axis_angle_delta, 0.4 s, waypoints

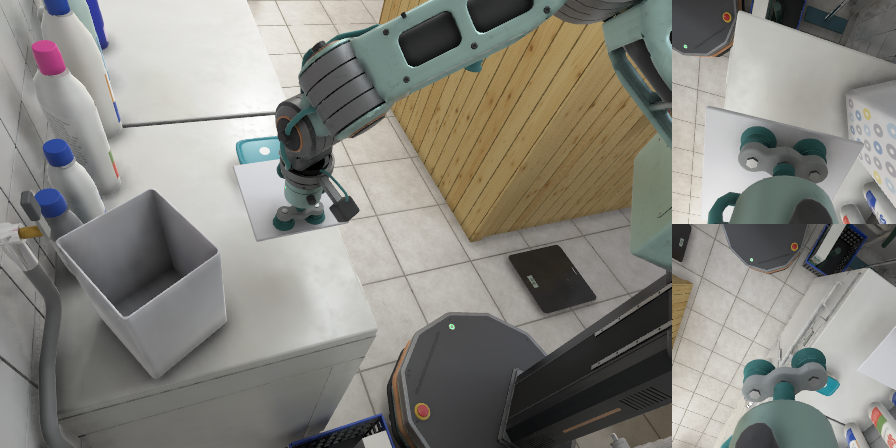R 459 3 362, 0 0 -100, 0 100 0, 40. L 586 294 179, 0 -1 -100, 68 73 -1, 0. Camera 427 666 698, 16 -60 -78, -88 -44 15

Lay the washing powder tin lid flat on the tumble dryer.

right position: 0.0 0.1 0.0
left position: -1.0 -1.0 -11.5; rotation: -0.21 -0.46 -0.86 1.1
